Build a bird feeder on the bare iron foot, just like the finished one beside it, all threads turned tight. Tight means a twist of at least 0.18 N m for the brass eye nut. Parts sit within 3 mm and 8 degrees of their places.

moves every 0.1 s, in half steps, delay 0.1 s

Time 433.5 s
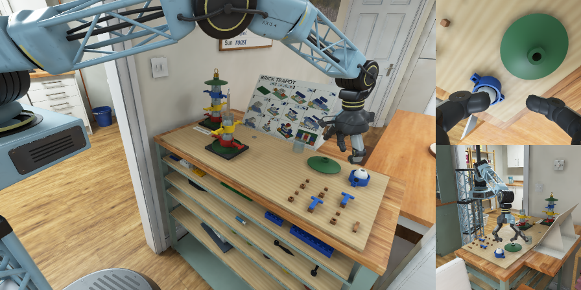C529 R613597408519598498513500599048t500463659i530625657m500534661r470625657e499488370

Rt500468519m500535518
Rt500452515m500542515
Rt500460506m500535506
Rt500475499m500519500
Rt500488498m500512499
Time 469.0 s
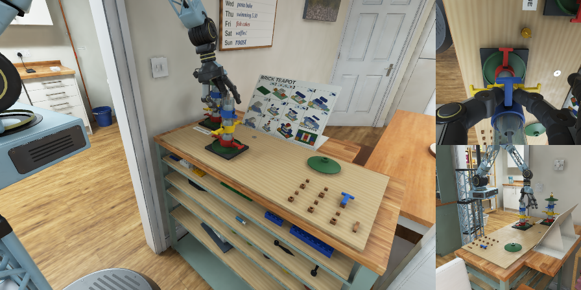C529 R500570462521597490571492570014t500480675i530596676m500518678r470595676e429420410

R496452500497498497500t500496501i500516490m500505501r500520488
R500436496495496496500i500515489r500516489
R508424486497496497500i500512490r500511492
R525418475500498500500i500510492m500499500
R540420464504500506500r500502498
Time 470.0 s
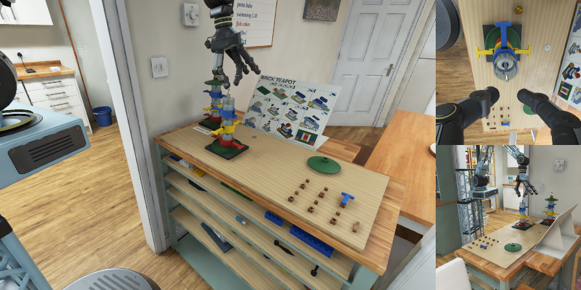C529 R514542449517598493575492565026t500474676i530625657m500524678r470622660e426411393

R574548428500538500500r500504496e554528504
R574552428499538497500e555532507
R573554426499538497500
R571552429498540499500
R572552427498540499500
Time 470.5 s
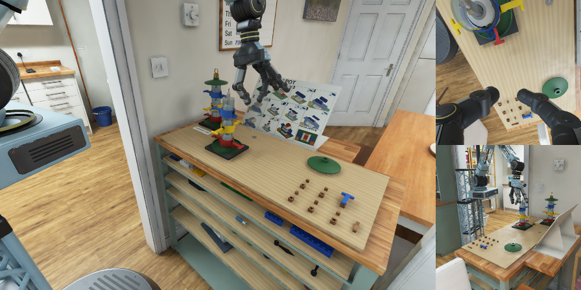C529 R534556429512598488594492534026t500474676i530625657m500523678r470622659e443421395

R574552428498538499500
R574552426499538497500
R574552426497538497500
R574552428498538499500
R572552427498538499500
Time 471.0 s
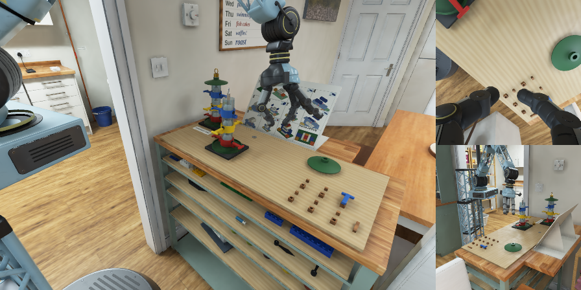C529 R552568412508598483600493503026t500474676i530625657m500523678r470622659e456431397

R572552427498538499500
R572550427499538497500
R574550428499538497500
R574552426498538499500
R574554426498538499500e569586473
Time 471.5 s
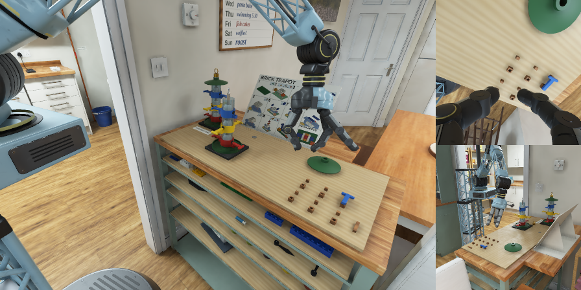C529 R572582391500598480594493466026t500474676i530625657m500523678r470622659e478454394

R574554428498538499500e565590466
R572550427498538499500
R565546433498536499500
R557540443498530499500
R540530458499522497500
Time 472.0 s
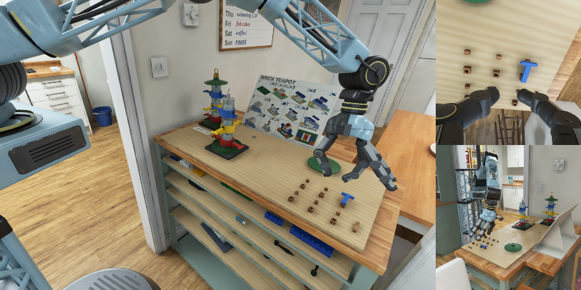C529 R590595373492598479577493437026t500474676i530625657m500523678r470622659e493478385

R526518474499512497500
R513508488501506498500
hold
hold
hold
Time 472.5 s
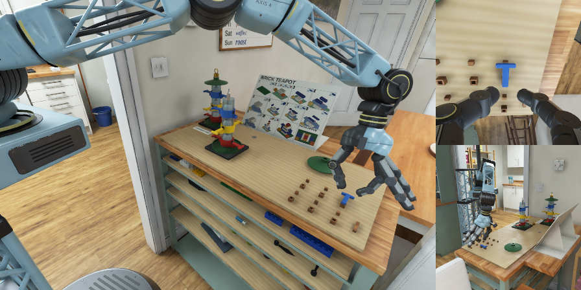C529 R595599368491598480571493430026t500474676i530625657m500523678r470622659e496484382

hold
hold
R497504501
R497510501
R497520503
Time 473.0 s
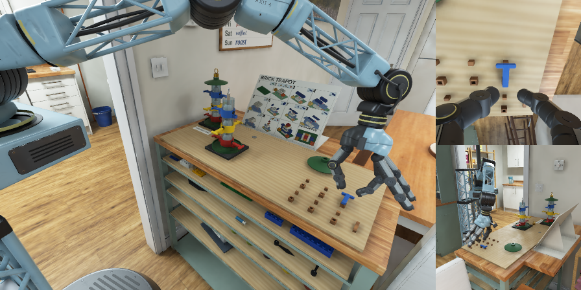C529 R595600369491598480571492430026t500474676i530625657m500523678r470622659e496484382

R499528504
R499532504
R499534502
R497530501
R497524501
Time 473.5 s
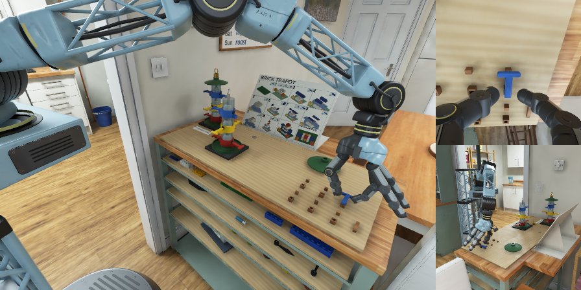C529 R595607369491598480571492430026t500474676i530625657m500523678r470622659e497488383

R500514500
R500508500
R500504500
hold
hold
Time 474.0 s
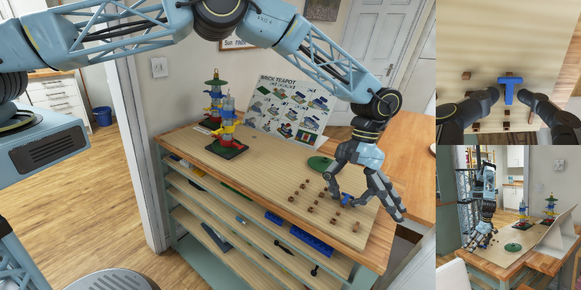C529 R595610369491598480571492430026t500474676i530625657m500523678r470622659e498490383

hold
Rt500501500m500498500r500503497
Rt500505500m500494500
hold
Rt500505500m500494500
Rt500505500m500494500
Rt500504500m500494500
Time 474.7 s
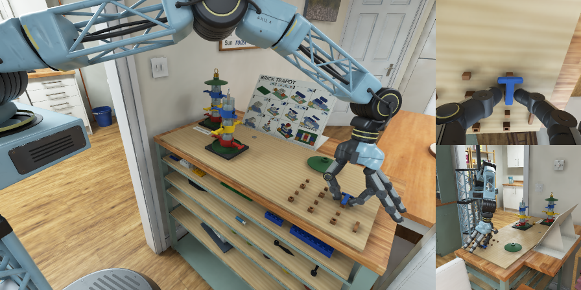C529 R595610369491598480571492430014t500479676i530625657m500517678r470621660e497490383

Rt500504500m500499499
Rt500504500m500500499
Rt500503499m500491497r500503497
Rt500512495i500494505m500476490r500500499
Rt500521490i500493506m500463481r500497503
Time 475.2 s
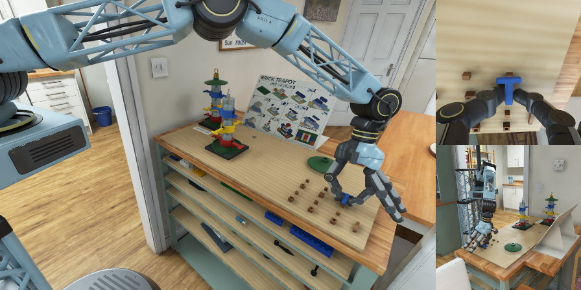C529 R595610369491598480571492430009t500483676i530625657m500516678r470621660e497490383

Rt500524488i500492506m500461477r500494505
Ri500492506m500461477r500494505
R499496502t500524488i500492506r500493505
R499490502i500492505r500494504
R496480505500502500500i500492505r500496503
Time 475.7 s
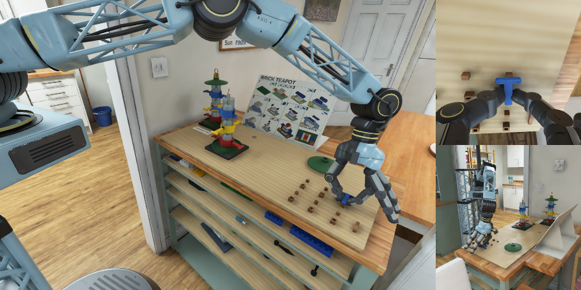C529 R595610369491598480571492430005t500485675i530613666m500513678r470612667e498490383

R490470509500504500500i500492505r500495503
R479458522500512500500t500523488i500492505
R464450535500520500500i500492505r500498501
R450448549500530500500i500493504r500497501
R440448558499536502500
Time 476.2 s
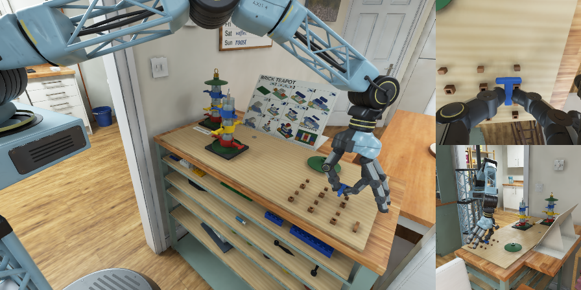C529 R589601375489598481564492423005t500485675i530600674m500513678r470605672e493479388

R433446566499540502500r500496502
R431446570499542502500r500494503
R430446569500542500500
R430448569500542500500
R430446569501542503500i500499500r500497501
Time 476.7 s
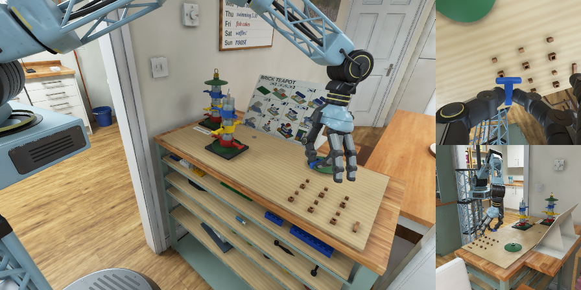C529 R574589390484598485536492407005t500485675i530597676m500513678r470599675e483465397

R432446568501542503500
R432448568501542503500
R430448569499542502500i500499500m500461478r500499500
R430446569499542502500
R430446569499540502500
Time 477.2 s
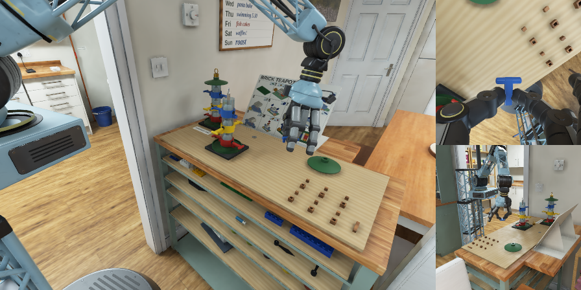C529 R554574409479598493495492400005t500485675i530595676m500513678r470595676e466447407

R430448567502540501500
R431448570502542501500
R432446570499542502500e439450512
R431446570499540502500e437452512
R430448567499540502500
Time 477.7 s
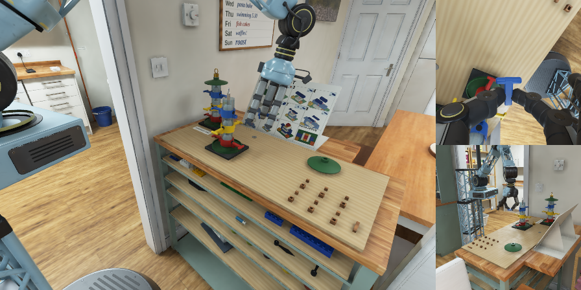C529 R536560427478598501459492409005t500485675i530595676m500513678r470595676e450434412

R431452565502540501500
R440460558502536501500
R451472547502528501500
R468488532499518502500
R481502520499510502500
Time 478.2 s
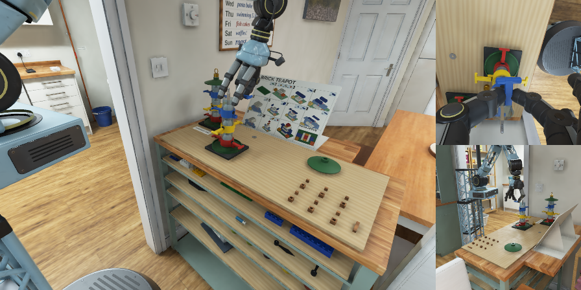C529 R521550442480598508433493426005t500485675i530595676m500513678r470595676e436426414

R493506508499506502500
R497508501
hold
hold
hold
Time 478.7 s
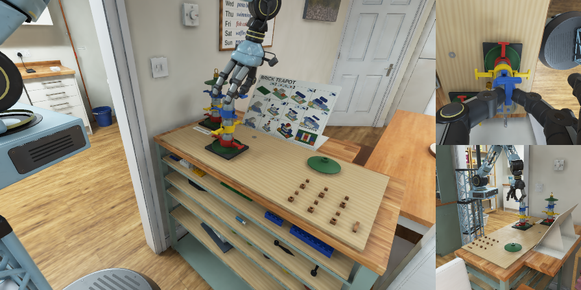C529 R519552444480598509431492429005t500485675i530595676m500513678r470595676e436426415

hold
R502510501
R502524501502500501500
R504544501502502501500
R504556501
R502556501502502501500
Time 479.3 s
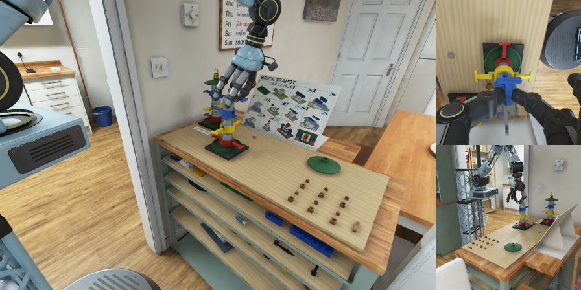C529 R520558444479597509430492429005t500485675i530595676m500513678r470595676e439429417

R502546501
R500532500500502500500
R500524500
R500518500
R500512500
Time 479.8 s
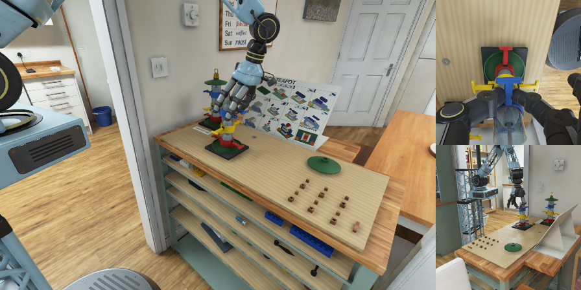C529 R520568444479597510429492430005t500485675i530595676m500513678r470595676e442433419

R500508500
hold
hold
R500504500
hold
